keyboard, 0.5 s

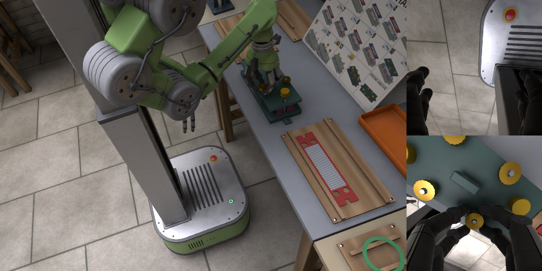R 80 715 730, 0 100 0, 79 -1 -61, 13, tips 18 -15 147, 18 14 146, -18 15 147, -18 -15 147. L -251 1076 952, -27 96 5, 28 12 -95, 126, tips 18 74 147, 18 -74 147, -18 -74 147, -18 74 147. Base. Camera 1601, -12 78 61, 99 15 0

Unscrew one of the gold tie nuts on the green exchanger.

R> r5 e43
